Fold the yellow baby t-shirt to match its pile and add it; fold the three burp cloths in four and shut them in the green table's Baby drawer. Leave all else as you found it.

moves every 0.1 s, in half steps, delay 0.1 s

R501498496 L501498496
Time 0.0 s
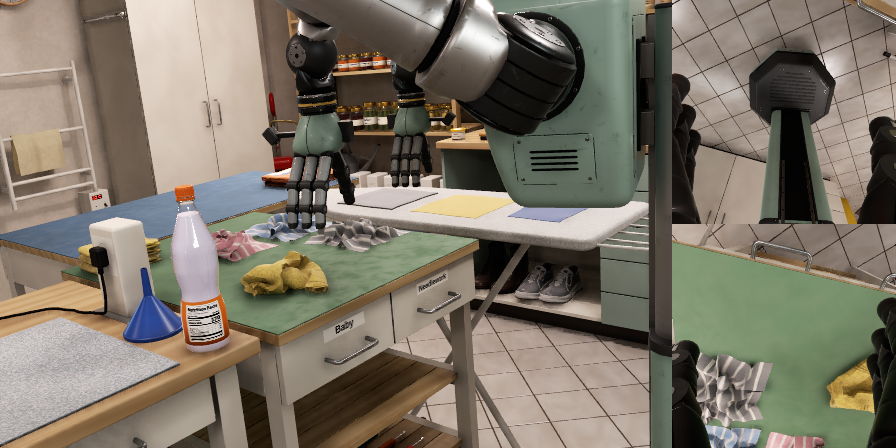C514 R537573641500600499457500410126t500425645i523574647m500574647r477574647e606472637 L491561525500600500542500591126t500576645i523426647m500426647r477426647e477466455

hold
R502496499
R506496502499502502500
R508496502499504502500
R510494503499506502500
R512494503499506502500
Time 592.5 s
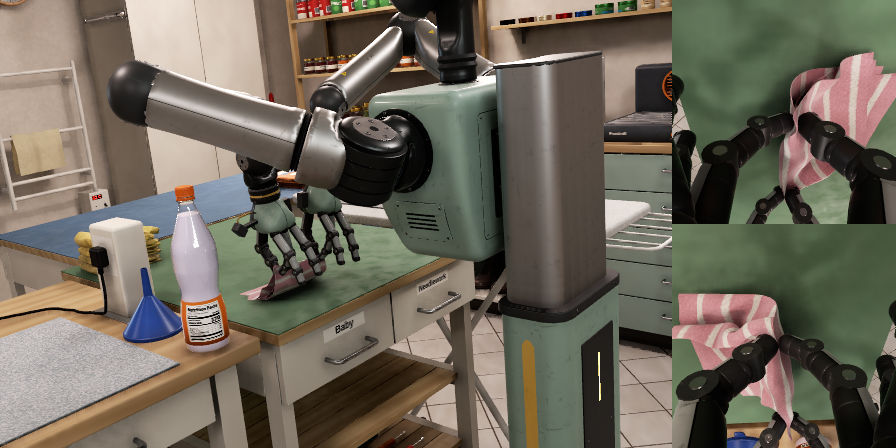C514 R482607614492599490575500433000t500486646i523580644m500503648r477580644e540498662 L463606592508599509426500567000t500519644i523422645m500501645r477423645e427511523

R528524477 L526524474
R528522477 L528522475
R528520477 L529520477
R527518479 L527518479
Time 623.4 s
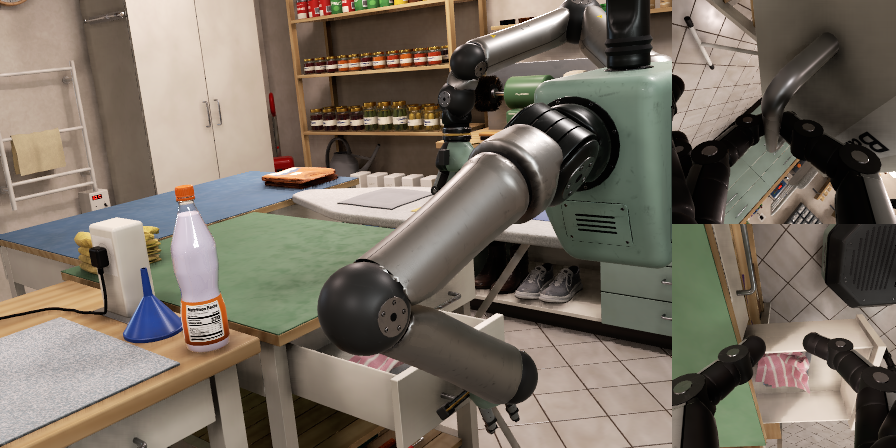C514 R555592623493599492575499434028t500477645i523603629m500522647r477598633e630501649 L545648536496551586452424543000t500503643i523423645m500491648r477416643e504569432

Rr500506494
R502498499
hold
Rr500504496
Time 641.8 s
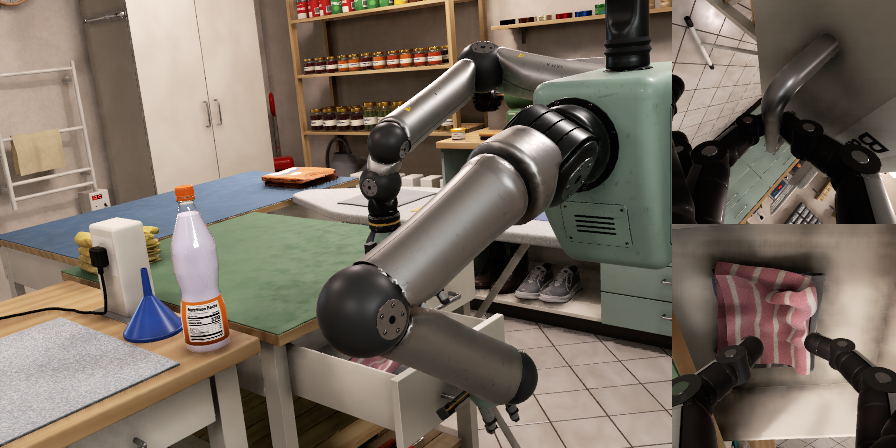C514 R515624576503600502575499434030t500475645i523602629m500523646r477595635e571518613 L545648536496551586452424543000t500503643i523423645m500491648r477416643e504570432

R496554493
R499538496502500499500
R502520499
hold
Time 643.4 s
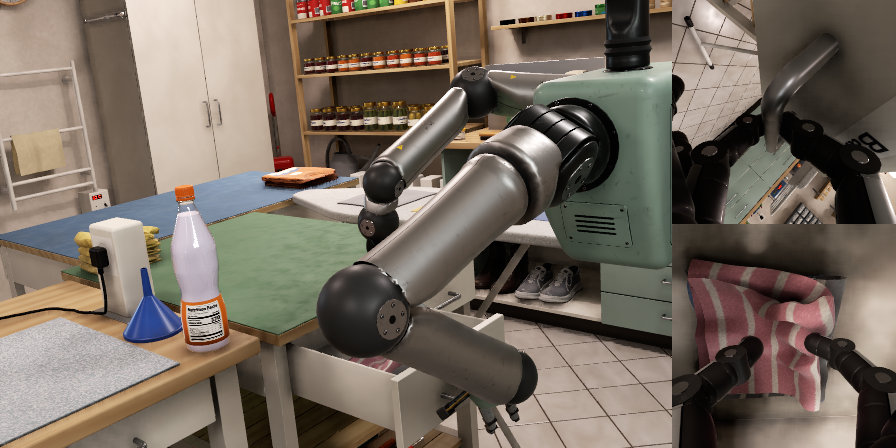C514 R514640575504600504575500434030t500475645i523602629m500523646r477595635e566530607 L545648536496551586452424543000t500503643i523423645m500491648r477416643e504570432

R504508501
R506508502
R504508501
R504508501
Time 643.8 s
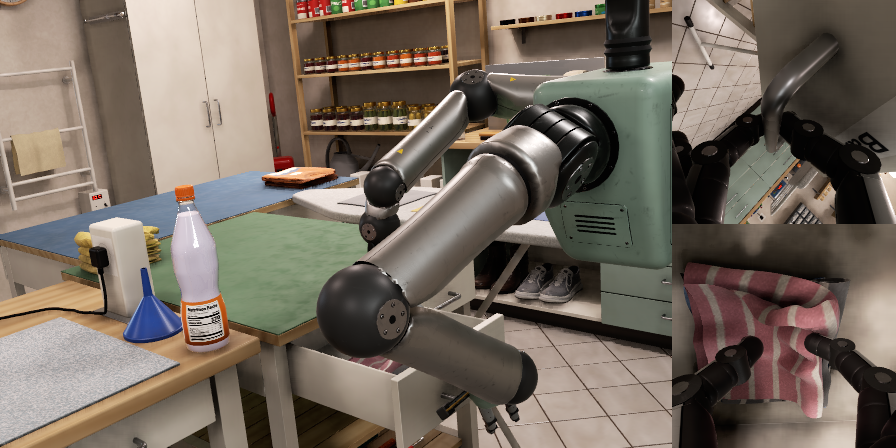C514 R514643576503600504574500433030t500475645i523602629m500523646r477595635e566531608 L545648536496551586452424543000t500503643i523423645m500491648r477416643e504570432

R505508504
R507508504
R507508504
R507506504
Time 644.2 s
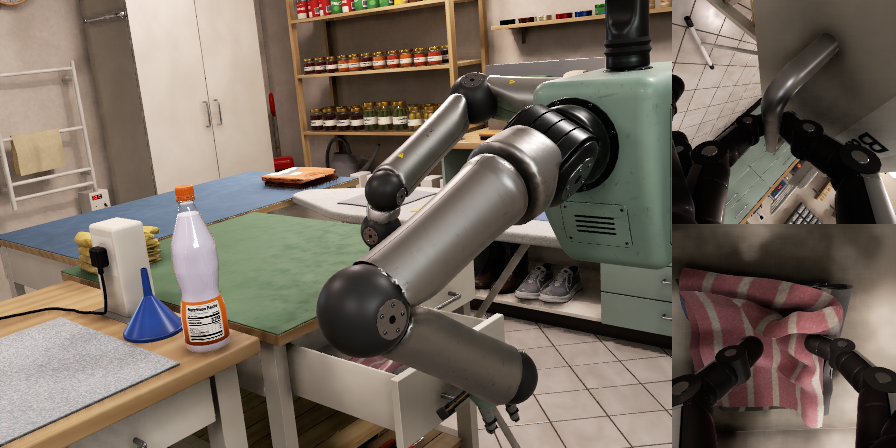C514 R515645576503600504574500433030t500475645i523602629m500523646r477595635e566533609 L545648536496551586452424543000t500503643i523423645m500491648r477416643e504570432

R507506504
R509508505
R509508505
R507508504
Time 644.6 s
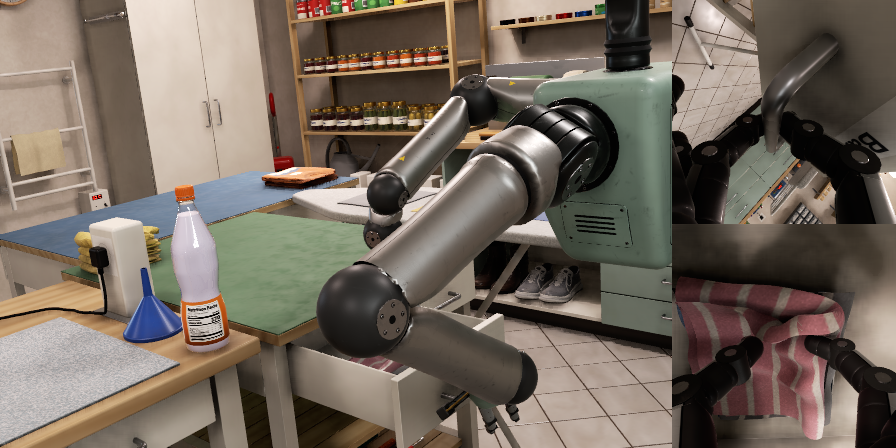C514 R516646577503600504574500433030t500475645i523602629m500523646r477595635e566533610 L545648536496551586452424543000t500503643i523423645m500491648r477416643e504570432

R507506504
R507506506
R508506507
R509508505e502518507
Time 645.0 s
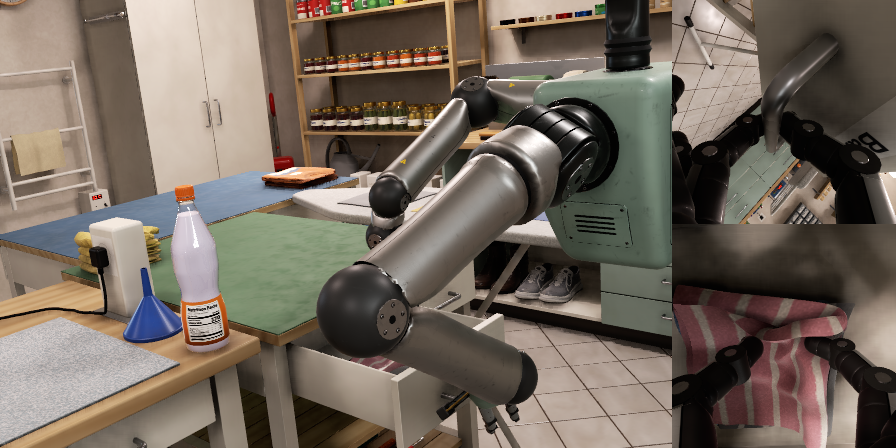C514 R517648578503600504574500433030t500475645i523602629m500523646r477595635e566534611 L545648536496551586452424543000t500503643i523423645m500491648r477416643e504570432

R509508505e504522514
R507506506
R507506506
hold
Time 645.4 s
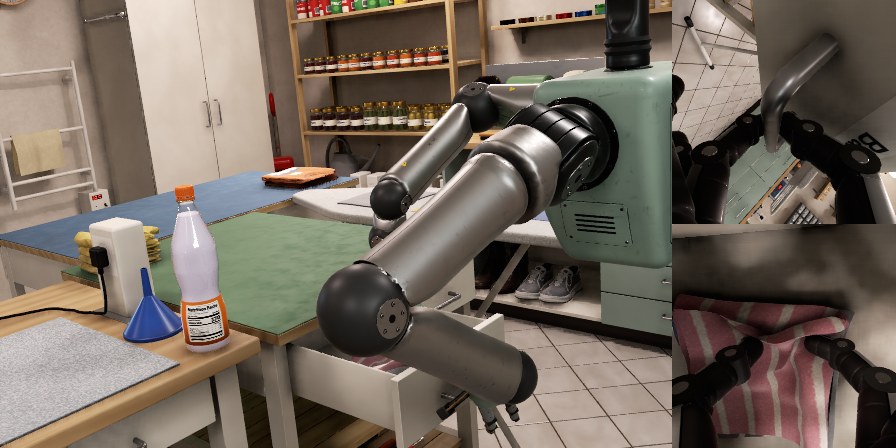C514 R518650580503600504574500433030t500475645i523602629m500523646r477595635e567537613 L545648536496551586452424543000t500503643i523423645m500491648r477416643e504569432

Rm500500501
R504500501
Rm500501501
hold
hold
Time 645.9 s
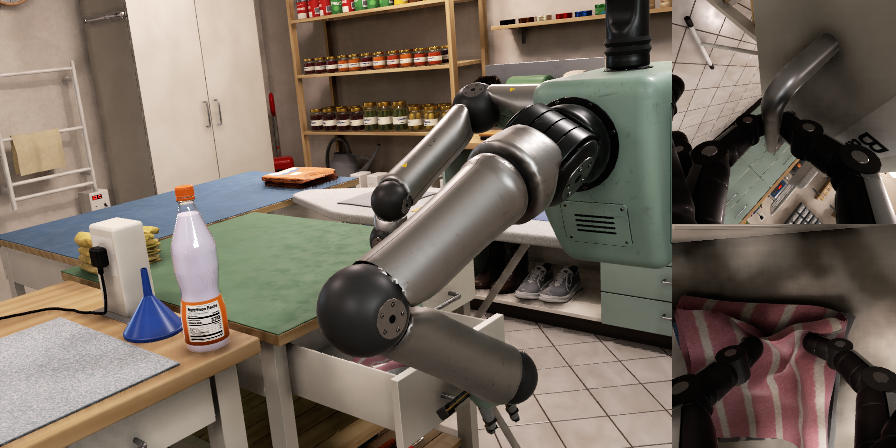C514 R518650580503600504574500433029t500475645i523602629m500522647r477595635e568538613 L545648536496551586452424543000t500503643i523423645m500491648r477416643e504569432

Rm500502501
R504498501
R506496502m500503500
R509492505500500500500m500503500
R510488507
R510486509
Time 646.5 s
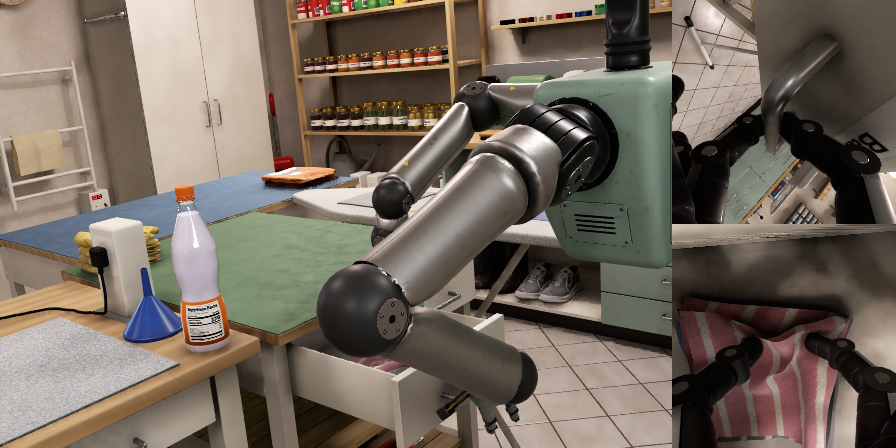C514 R520649581503600504574500433031t500475645i523602629m500524647r477595635e568537615 L545648536496551586452424543000t500503643i523423645m500491648r477416643e504569432

R510484507m500499500
R508482507
R507482506
R505482504
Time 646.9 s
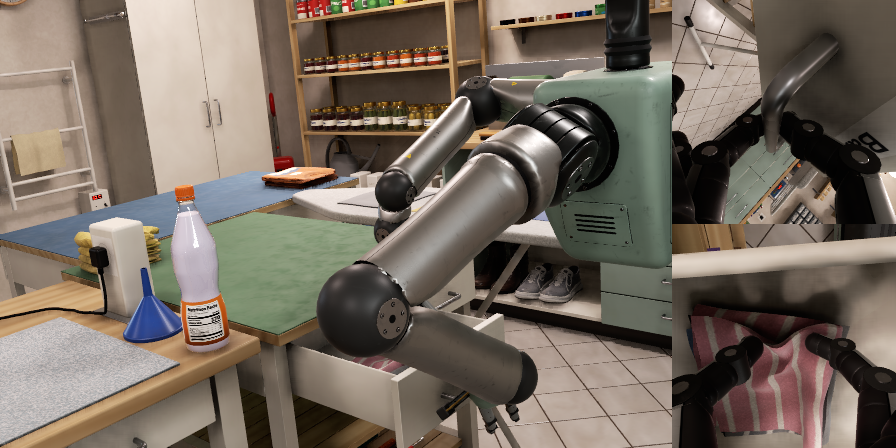C514 R521646582503600504574500433031t500475645i523602629m500523647r477595635e570535617 L545648536496551586452424543000t500503643i523423645m500491648r477416643e504569432

R506482502
R506482502
R504482501
R504482501
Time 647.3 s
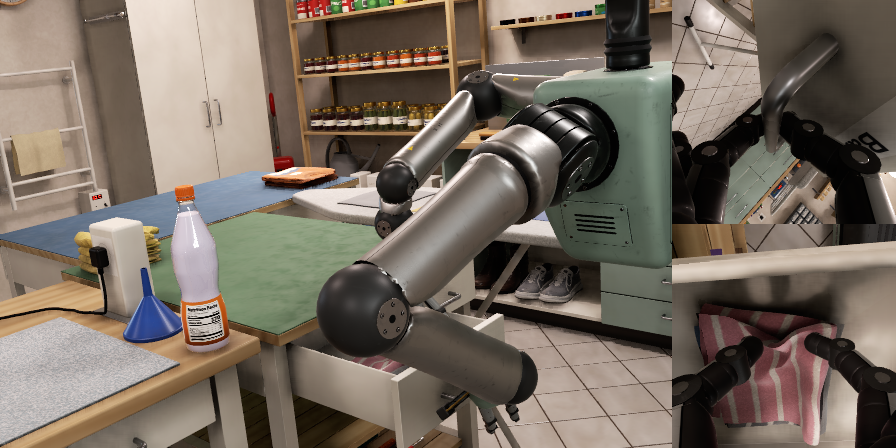C514 R521642583503600504574500433030t500475645i523602629m500523647r477595635e571532618 L545648536496551586452424543000t500503643i523423645m500491648r477416643e504569432

R504480501
R502480501498500501500
R502482501
R504486501
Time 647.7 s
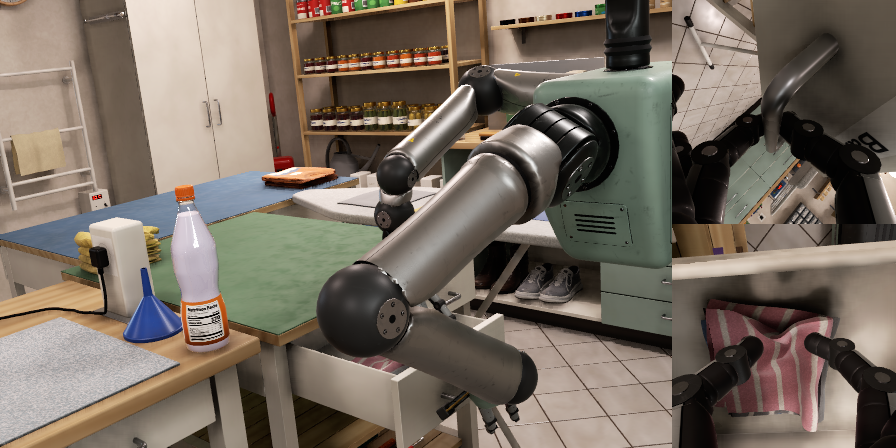C514 R521639583503600503574500433030t500475645i523602629m500523647r477595635e572530619 L545648536496551586452424543000t500503643i523423645m500491648r477416643e504569432

R504490501
R502492499
hold
hold
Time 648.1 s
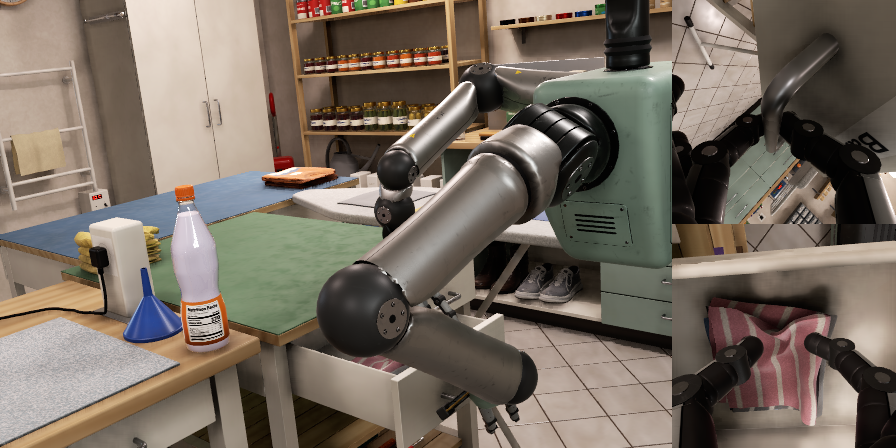C514 R522637583503600503574500433030t500475645i523602629m500523647r477595635e572529620 L545648536496551586452424543000t500503643i523423645m500491648r477416643e504569432

hold
R502478501499500502500
R503454503
R505434504497500503500
R509426505495500503500
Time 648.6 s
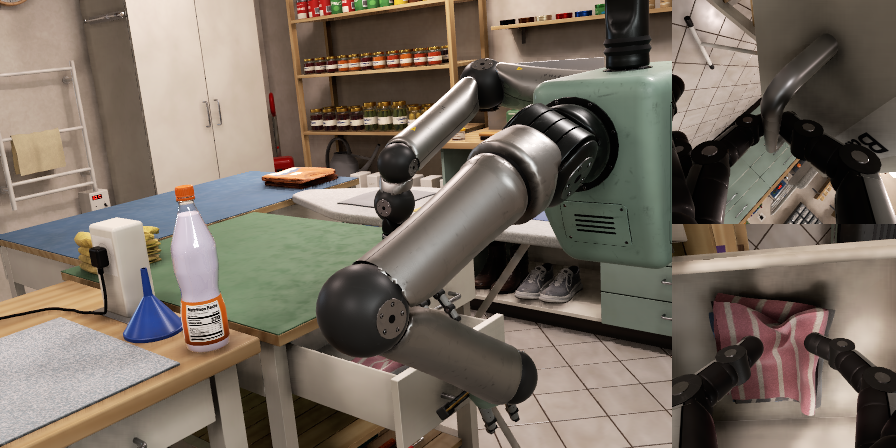C514 R522631583502600502574500433030t500475645i523602629m500523647r477595635e575523622 L545648536496551586452424543000t500503643i523423645m500491648r477416643e504569432

R511424512497500503500
R516430517497498503500e534454520
R527434529497498503500
R538438542495500503500
